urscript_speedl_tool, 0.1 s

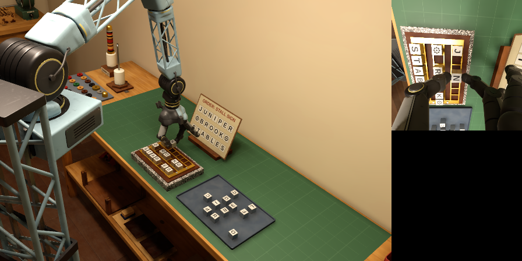R -46 997 1399, 3 100 3, 77 -4 63, 21, tips 0 -24 175, 30 111 167, 0 20 178, -30 111 168. Camera 1094, 3 56 83, 100 -5 0

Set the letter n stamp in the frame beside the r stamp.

speedl(in_tool([0.003, -0.002, 0.032, 0.00, 0.00, 0.00]), a=5)
rq_move(244)
set_thumb([0.000, 0.000, 0.000])
set_index([0.000, 0.000, 0.000])
set_middle([0.000, 0.000, 0.000])
set_ring([0.000, 0.000, 0.000])
